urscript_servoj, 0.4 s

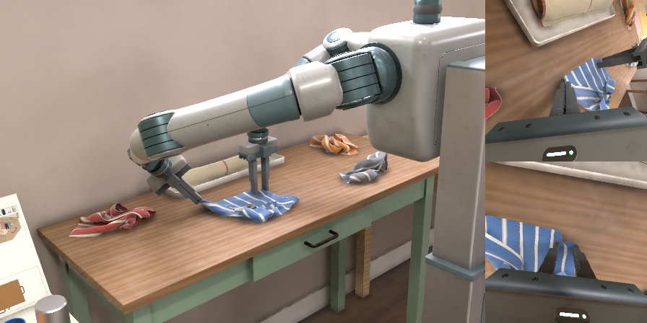R joints 88 1 -124 75 98 -57 73, 620 40 880, 0 0 -100, -1 -100 0, 35. L joints 69 48 -94 71 127 -57 -17, 657 269 904, 0 -65 -76, -35 -71 61, 2. Torso joints 839. Base. Camera -718 1181 1622, 73 -59 -34, -64 -77 -4
servoj([1.5384, 0.0246, -2.1633, 1.3128, 1.7047, -0.9863, 1.2665]) # right
rq_move(185) # right
servoj([1.2007, 0.8354, -1.6321, 1.2392, 2.2084, -0.9912, -0.3007]) # left
rq_move(250) # left
set_torso([0.839])
set_base([0.000, 0.000, 0.0000])

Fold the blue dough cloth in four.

servoj([1.5312, 0.0239, -2.1660, 1.3103, 1.6960, -0.9789, 1.2700]) # right
servoj([1.2003, 0.8350, -1.6315, 1.2381, 2.2093, -0.9922, -0.3022]) # left
rq_move(251) # left
set_base([0.000, 0.000, 0.0002])
